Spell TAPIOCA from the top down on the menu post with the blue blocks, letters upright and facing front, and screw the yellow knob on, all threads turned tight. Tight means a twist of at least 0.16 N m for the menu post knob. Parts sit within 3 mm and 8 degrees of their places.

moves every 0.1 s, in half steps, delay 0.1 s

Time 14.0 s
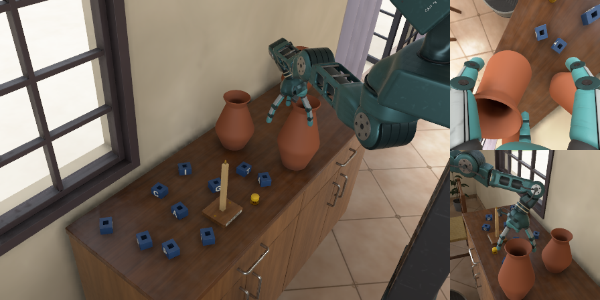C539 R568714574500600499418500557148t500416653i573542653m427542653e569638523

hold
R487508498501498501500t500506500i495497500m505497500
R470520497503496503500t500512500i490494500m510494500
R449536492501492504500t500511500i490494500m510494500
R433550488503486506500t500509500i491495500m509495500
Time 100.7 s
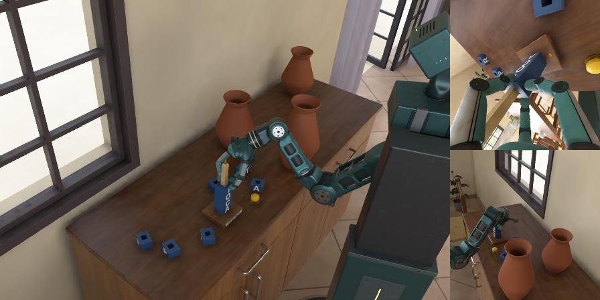C539 R513745515463585462592528473028t500472653i507504646m473515653e595745511

Rt500509497i499499499m512493495
Rt500499500i500500501m500500501
Ri502501501m499500500
Rt500499500m499501500
Rt500499499i503502500m499501499
Rt500498499i503502500m498501499
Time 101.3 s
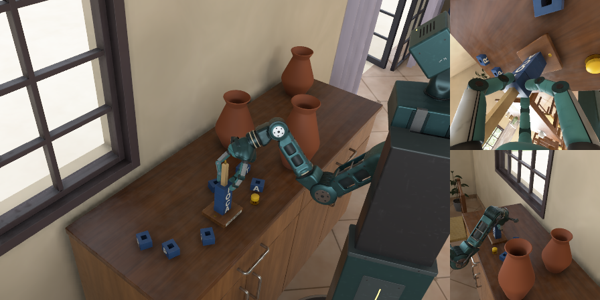C539 R513745515463585462592528473033t500470653i508505646m471517654e595745511

Rt500492499i515509503m494504499
Rt500491500i519511505m494504499
Rt500495500i518510505m497502500
Ri511507503m501500500
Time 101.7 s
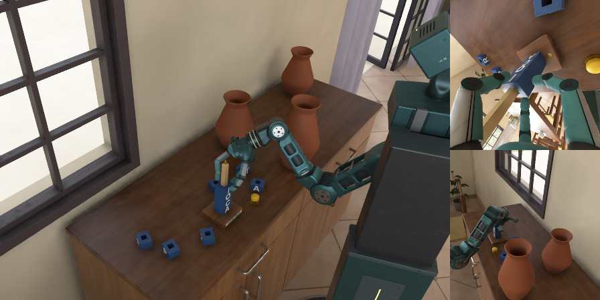C539 R513745515463585462592528473050t500463652i520512649m467519653e595745511

Rt500501500
Ri503502501
R503494503
R508484510
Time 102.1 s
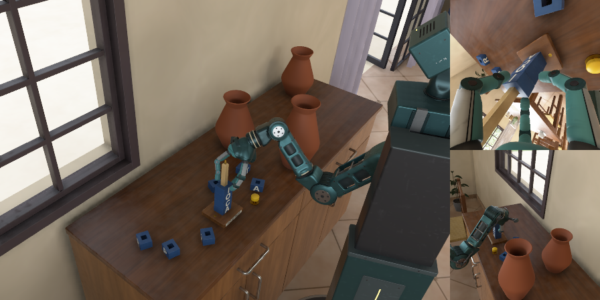C539 R513745515463585462592528473059t500462652i532518652m467519653e595745511

R512466513
R514448514501502497500
R509426505503506497500t500497500i503502500m498501500
R499408492504508494500
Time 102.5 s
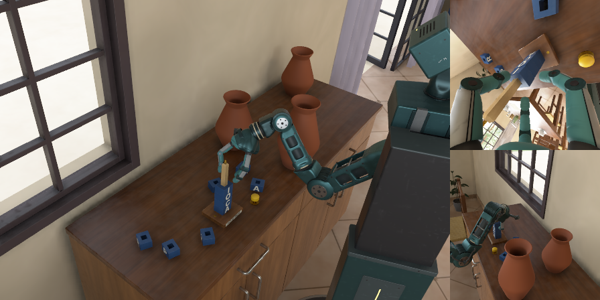C539 R516736518463585463592528472059t500462652i532519652m467519653e593742514

R489404472505510491500m498501500
R482412451506512489500
R478440429506514489500
R471478412506514489500
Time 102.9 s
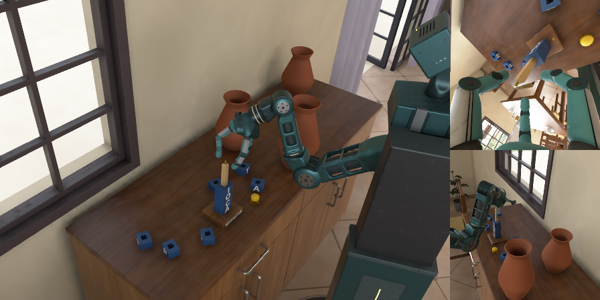C539 R514718513465588468591524466064t500459652i535520652m465520653e579730513

R461516410504510490500
R452544420501508493500
R447560433501506497500
R444566443500506500500
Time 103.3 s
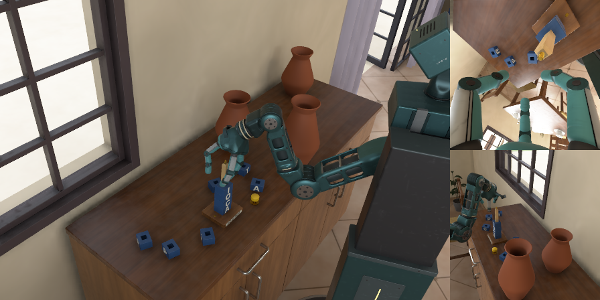C539 R506720494469592474589518459065t500459652i535520652m465520653e572727498

R441570446
R438570449499504503500
R437570452499506503500
R434570454500506504500
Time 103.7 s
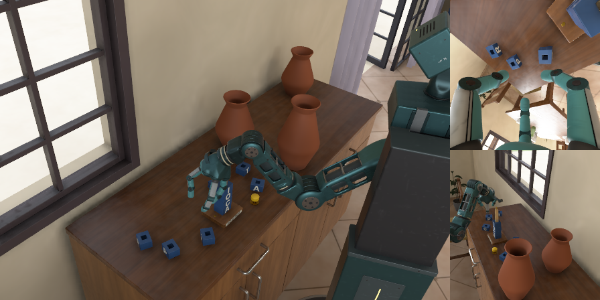C539 R491736481469592475588518455065t500459652i535520652m465520653e574730489

R435570457
R441568461500504504500
R453562469500504504500
R463554478500504504500
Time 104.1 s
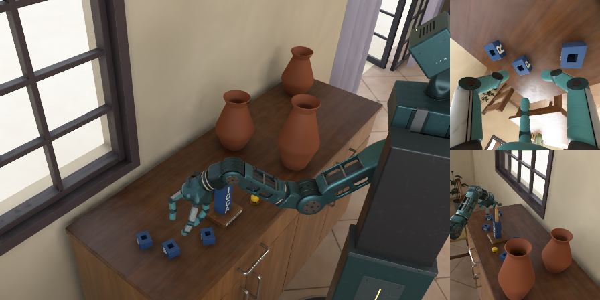C539 R479750472467591476586519453065t500459652i535520652m465520653e573728483

R475544486500502504500
R489534494
R497522497
hold
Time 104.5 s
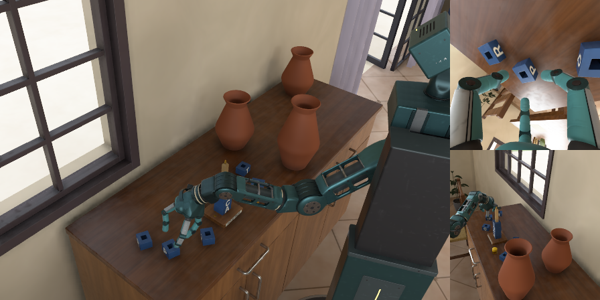C539 R473760469465591477585521452065t500459652i535520652m465520653e572727481

hold
hold
R499516503
R499532503502502499500
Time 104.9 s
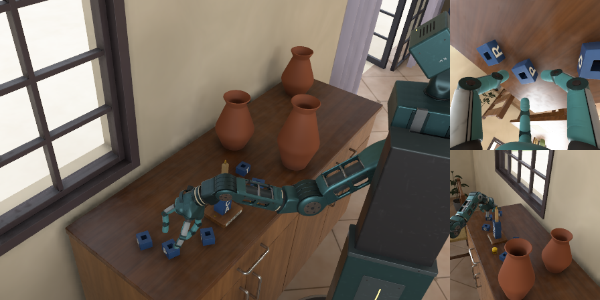C539 R473761468464591477585521452065t500459652i535520652m465520653e573727481

R499538503
R499534498
R500526500
R500518500t500503500i498499500m503498500
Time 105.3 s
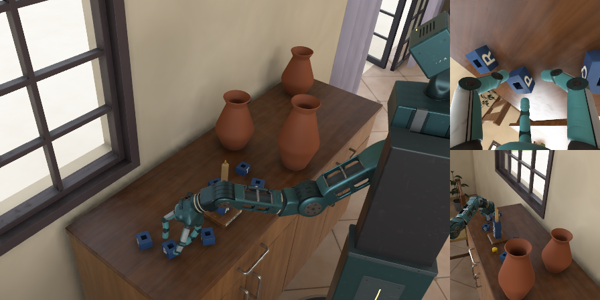C539 R473769469465591478585521452065t500459652i535520652m465520653e573728481

R500512500t500508500i493496500m508496500
R500510500t500512500i490494501m511494500
R500510500t500512500i491495501m511494500
R500508500t500499499i490494500m500500499
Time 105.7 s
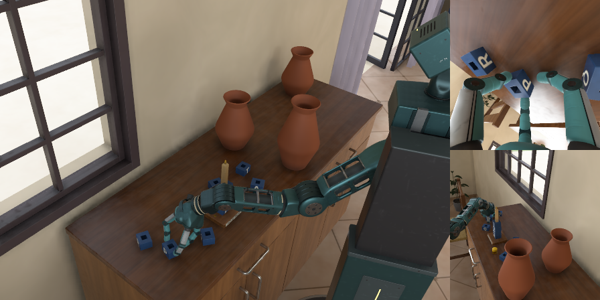C539 R473771469464591478585521451051t500465653i527516653m470518654e573728481

R502508499500500500500t500505498i497498498m507496497
Rt500512496i491495495m516491494
Rt500520494i485492491m524486490
Rt500521493i484491492m525485489
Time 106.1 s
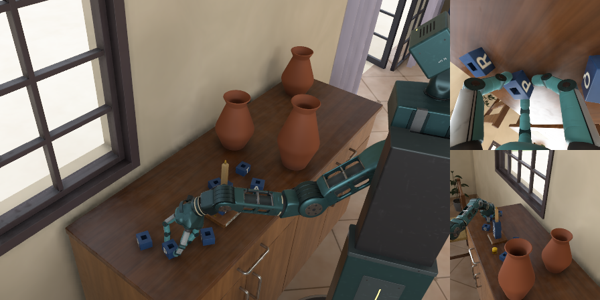C539 R473772469464591478585522451045t500466653i520511651m470517653e574729481

Ri490494495
Ri497498499
R500500500
R500496500e500494500
R500484500e500484500
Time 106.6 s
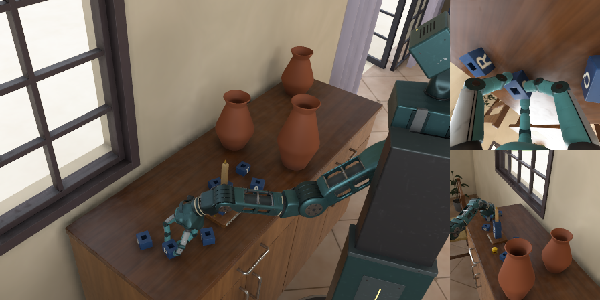C539 R473772469464591478585522451033t500467653i506503644m471517653e574729481

R500470500e500470500
R500458500e500460500
R500452500e500456500
R500446500e500456500
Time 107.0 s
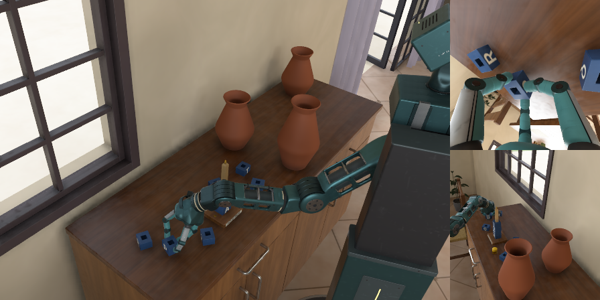C539 R473767469464591478585521451033t500467653i506503644m471517653e574723481

R500448500e500458500
R500456500e500460500
R500462500e500460500
R500462500e500460500
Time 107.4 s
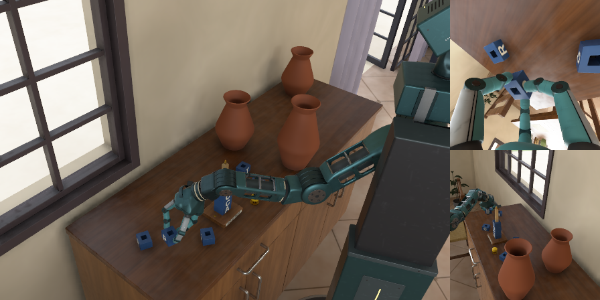C539 R473756469464591478585521451033t500467653i506503644m471517653e574714481

R500462500e500460500
R500460500e500460500
R500458500e500460500
R502460499e500462500
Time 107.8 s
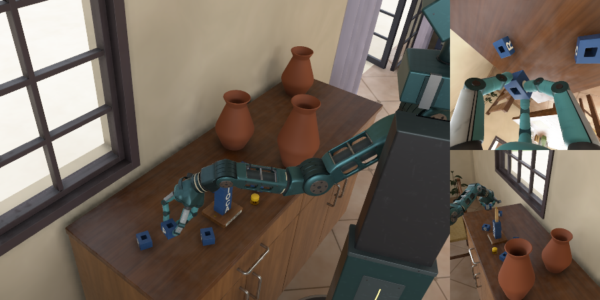C539 R473747469464591478585521451033t500467653i506503644m471517653e574705481

R502462499e500462500
R500462500e500460500
R500460500e500460500
R500460500e500460500
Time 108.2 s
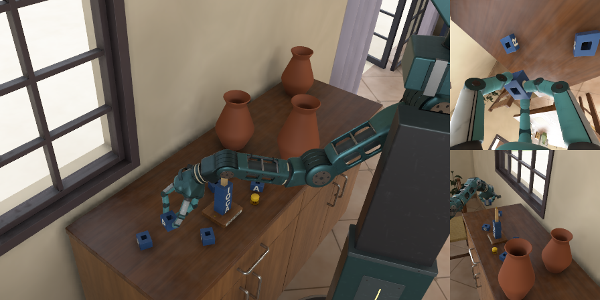C539 R473738469464591478585521451033t500467653i506503644m471517653e574697481

R500460500e500460500
R500462500e500462500
R502466499e501464502
R502474499e503464501
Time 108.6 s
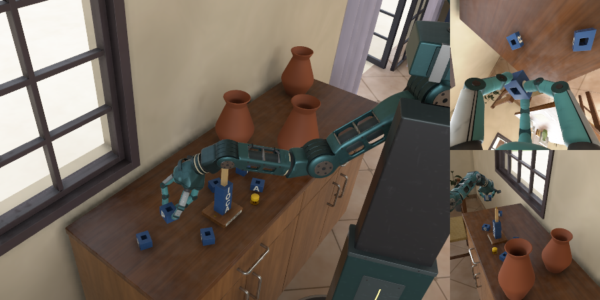C539 R473729469464591478585521451033t500467653i506503644m471517653e574688481

R500484500e503474501
hold
hold
hold
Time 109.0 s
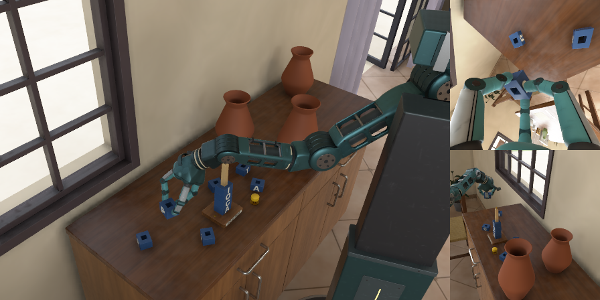C539 R473726469464591478585521451033t500467653i506503644m471517653e574683481

hold
R513492512499510498500
R527484524500522496500
R540478535501534493500
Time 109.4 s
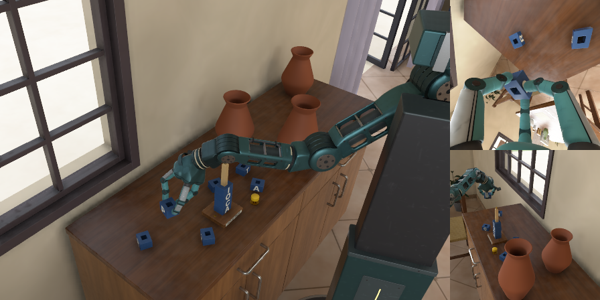C539 R474725470464591478583521449033t500467653i506503644m471517653e574684481

R550472542503542492500
R560468551503550492500
R565466558501556493500
R566464562502560495500
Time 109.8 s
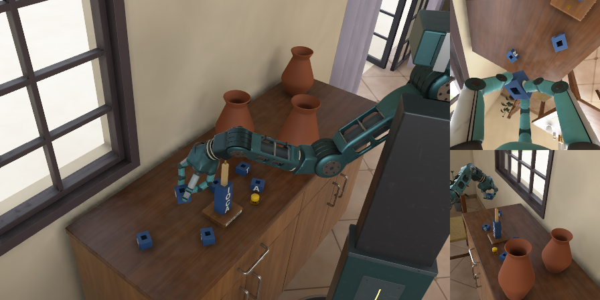C539 R484720479464593491565518426033t500467653i506503644m471517653e579689480

R567464564503562497500
R566466562504560500500
R565468560505558502500
R560472553503552503500
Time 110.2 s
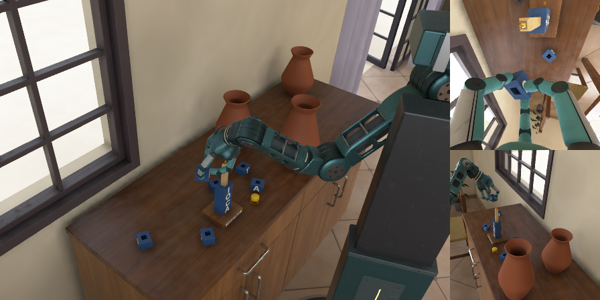C539 R499712493464593508527519405033t500467653i506503644m471517653e582692480

R552478548502546506500
R543488541504538505500
R534496531503530503500
R521508520501520502500
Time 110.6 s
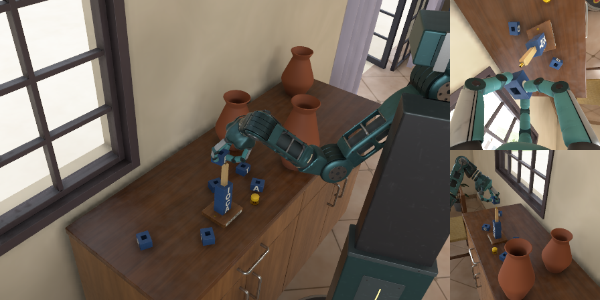C539 R510708504466591522492521403033t500467653i506503644m471517653e584693481

R511516511501510502500
R504512505502504499500
R503502501
R500498500500500500500
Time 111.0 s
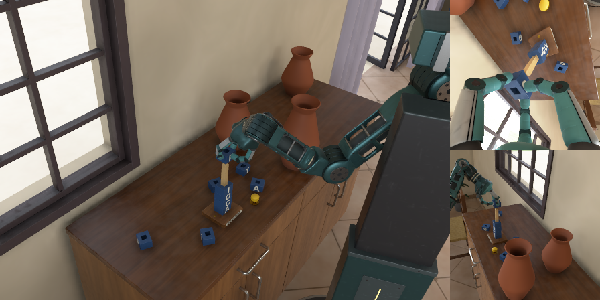C539 R513710507467591526482522404033t500467653i506503644m471517653e586695482

hold
R500502500
R500510500499500498500
R500520500498498496500
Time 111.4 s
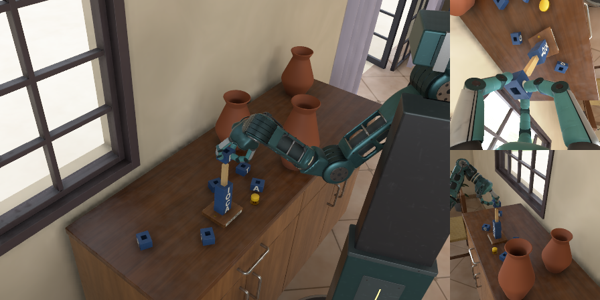C539 R513710507467591526482521404033t500467653i506503644m471517653e586695482

R500526500
R502528499
R502532499
R500538500
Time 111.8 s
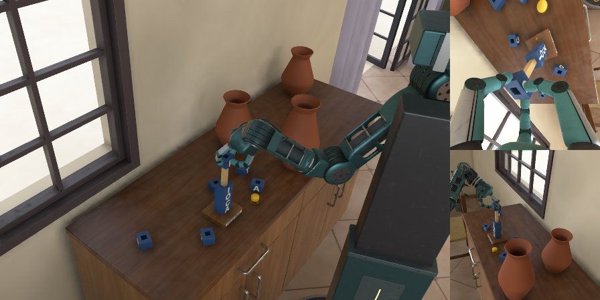C539 R513715507468591526483521404033t500467653i506503644m471517653e587696482

R500554500
R500568500
R500568500
R500558500
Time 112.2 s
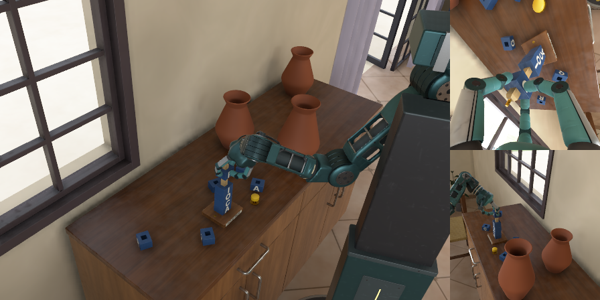C539 R513729507468591526483521404033t500467653i506503644m471517653e591699483

R502542499
R502528499
hold
hold
